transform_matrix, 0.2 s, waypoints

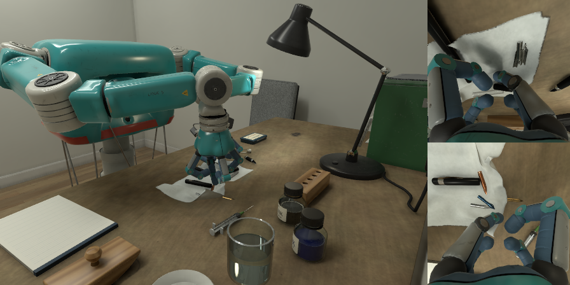R 568 -80 47, -5 9 -99, 89 -45 -9, 6, tips 0 0 123, 19 0 91, 0 20 91, -19 0 91. L 475 58 12, 24 0 -97, -68 71 -17, 4, tips 0 -2 122, 20 0 91, 0 -19 91, -19 0 91. Camera 930 -500 315, -63 72 -31, 75 66 -1
right matrix: 0.460 0.886 -0.052 0.568 0.886 -0.454 0.095 -0.080 0.061 -0.090 -0.994 0.047; gripper: 0.006; thumb: 0.000 0.000 0.123; index: 0.019 0.000 0.091; middle: 0.000 0.020 0.091; ring: -0.019 0.000 0.091
left matrix: -0.694 -0.677 0.244 0.475 -0.699 0.715 -0.005 0.058 -0.171 -0.174 -0.970 0.012; gripper: 0.004; thumb: 0.000 -0.002 0.122; index: 0.020 0.000 0.091; middle: 0.000 -0.019 0.091; ring: -0.019 0.000 0.091

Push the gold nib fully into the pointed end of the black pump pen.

right matrix: 0.458 0.887 -0.051 0.567 0.887 -0.452 0.094 -0.080 0.061 -0.089 -0.994 0.047; thumb: 0.000 0.001 0.123; ring: -0.019 0.000 0.092
left matrix: -0.692 -0.678 0.249 0.469 -0.699 0.715 0.005 0.068 -0.181 -0.170 -0.969 0.011; gripper: 0.007; thumb: 0.000 0.000 0.123; index: 0.019 0.000 0.091; middle: 0.000 -0.020 0.091
